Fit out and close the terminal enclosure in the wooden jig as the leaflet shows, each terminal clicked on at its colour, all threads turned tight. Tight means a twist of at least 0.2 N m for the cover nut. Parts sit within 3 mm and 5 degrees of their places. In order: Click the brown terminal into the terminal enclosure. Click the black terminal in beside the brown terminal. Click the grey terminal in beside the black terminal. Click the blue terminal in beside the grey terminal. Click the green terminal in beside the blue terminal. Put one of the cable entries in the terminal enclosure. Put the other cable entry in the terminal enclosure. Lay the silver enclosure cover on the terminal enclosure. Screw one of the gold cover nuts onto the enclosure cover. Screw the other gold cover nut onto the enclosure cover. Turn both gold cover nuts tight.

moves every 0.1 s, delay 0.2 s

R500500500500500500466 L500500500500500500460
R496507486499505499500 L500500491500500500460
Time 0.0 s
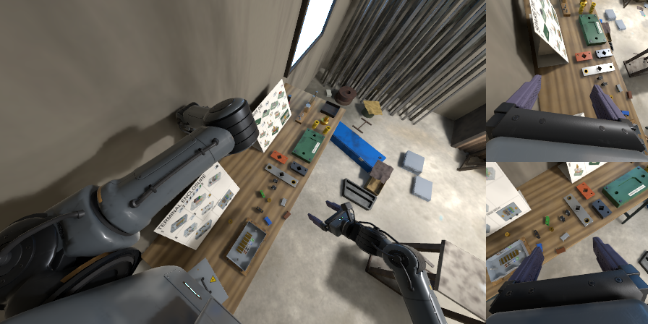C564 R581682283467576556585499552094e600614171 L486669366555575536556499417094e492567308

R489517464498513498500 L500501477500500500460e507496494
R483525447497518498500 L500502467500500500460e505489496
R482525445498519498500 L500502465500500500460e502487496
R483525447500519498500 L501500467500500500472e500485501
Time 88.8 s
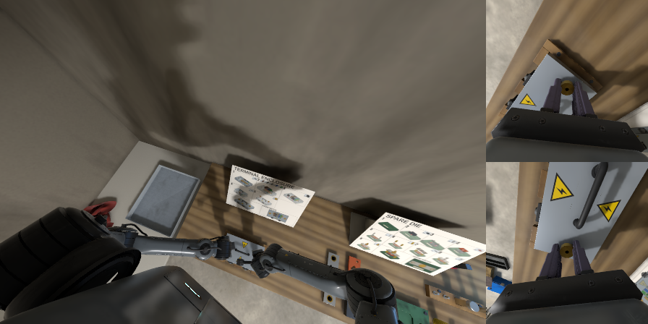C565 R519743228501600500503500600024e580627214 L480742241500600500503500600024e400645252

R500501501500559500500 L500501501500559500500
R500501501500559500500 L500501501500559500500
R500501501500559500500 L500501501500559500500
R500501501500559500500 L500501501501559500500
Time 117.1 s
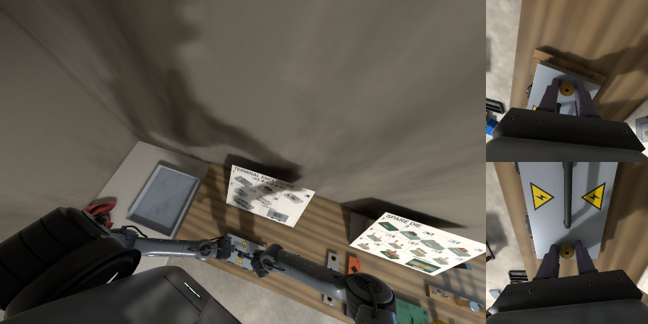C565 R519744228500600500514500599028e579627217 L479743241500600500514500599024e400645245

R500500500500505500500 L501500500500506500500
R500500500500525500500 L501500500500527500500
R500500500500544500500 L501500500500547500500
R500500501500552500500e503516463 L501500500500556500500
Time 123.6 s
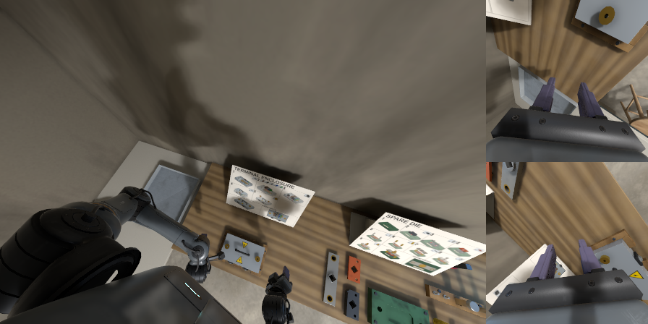C565 R545720217533588533428546449044e583633154 L452720248486588545488543411045e404640277

L500500500
hold
hold
L500501501
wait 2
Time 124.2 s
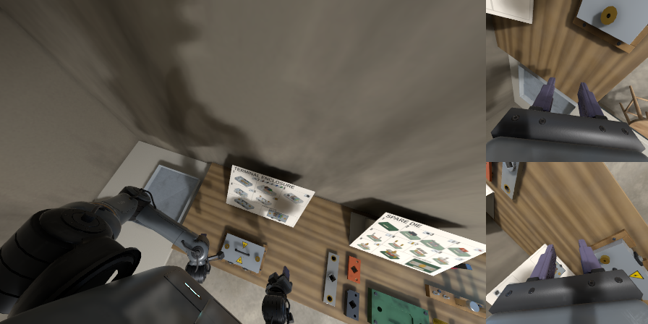C565 R545720217533588533428546449044e583633154 L452720249487588545488544411045e404640278

hold
hold
hold
hold
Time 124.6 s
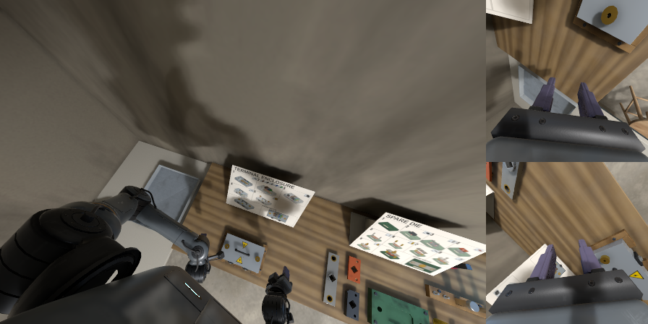C565 R545720217533588533428546449044e583633154 L452720249487588545488544411045e404640278

hold
hold
hold
hold
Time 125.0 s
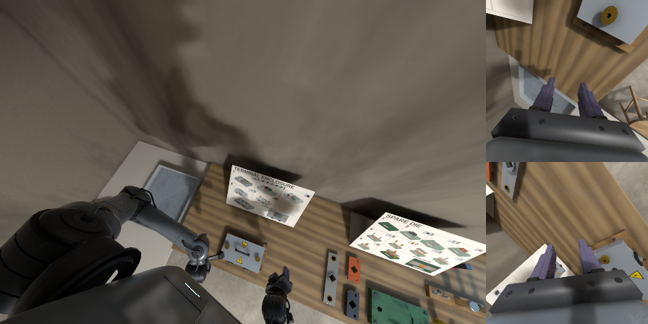C565 R545720217533588533428546449044e583633154 L452720249487588545488544411045e404640278

done
